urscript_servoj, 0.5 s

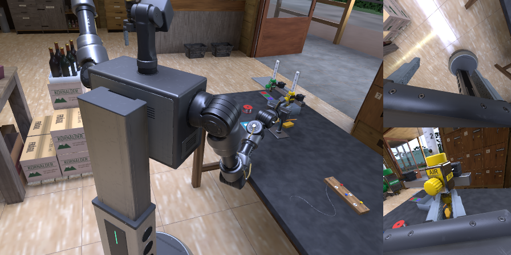R joints 19 6 2 105 16 -35 -4, 692 -378 234, 96 -28 0, -28 -96 0, 18. L joints -25 144 33 95 -80 46 127, 475 419 435, 0 0 -100, 0 -100 0, 110. Torso joints 794. Base. Camera -572 -505 820, 74 39 -54, 50 -86 6
servoj([0.3350, 0.0961, 0.0273, 1.8403, 0.2709, -0.6112, -0.0734]) # right
rq_move(213) # right
servoj([-0.4423, 2.5076, 0.5829, 1.6520, -1.3952, 0.8045, 2.2148]) # left
rq_move(0) # left
set_torso([0.794])
set_base([0.000, 0.000, 0.0000])

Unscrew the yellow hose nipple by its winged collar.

servoj([0.4801, -0.1583, -0.0269, 1.6569, 0.8300, -0.3154, -0.5041]) # right
rq_move(252) # right
servoj([-0.4444, 2.5091, 0.5833, 1.6502, -1.3945, 0.8052, 2.2151]) # left
set_base([0.000, 0.000, 0.0003])
